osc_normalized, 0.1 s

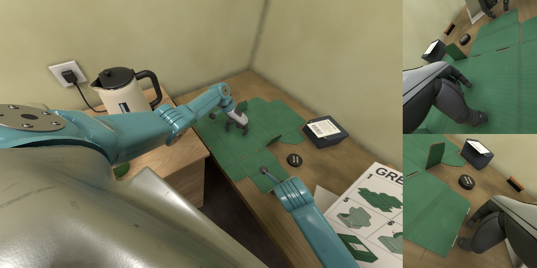R 431 -61 17, -1 16 -99, 88 -46 -8, 17, tips 15 25 124, 15 70 125, 7 44 74. L 570 205 17, 1 0 -100, -36 93 -1, 42, tips 16 -7 125, 16 -84 126, 6 -43 74. Base. Head 38 53. Camera 103 45 618, 47 37 -80, 62 -78 0

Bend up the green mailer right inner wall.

[0.005, 0.012, -0.006, 0.000, 0.000, 0.000, 0.65, 0.000, 0.000, 0.000, 0.000, 0.000, 0.000, 0.000, 0.000, 0.000, 0.000, 0.000, 0.000, 0.000, 0.000, 0.000, 0.15, 0.000, 0.000, 0.000, -0.002, -0.008, -0.001, 0.000, 0.000, 0.000, 0.000, 0.000, 0.000, 0.000, 0.000]
